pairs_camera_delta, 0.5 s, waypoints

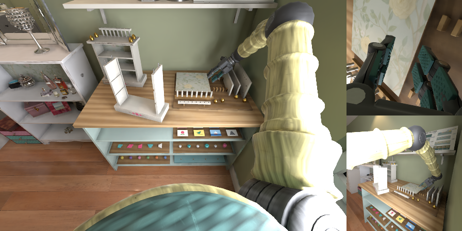R 280 -281 1016, -65 50 57, 76 48 45, 40. Base. Camera 615, 0 -69 -73

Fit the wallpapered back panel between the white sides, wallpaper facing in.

position x=-22 y=+18 z=+21 rotation rx=+0.5 ry=-0.2 rz=+0.2 | base forward=+0 left=+0 turn_left=+0.0
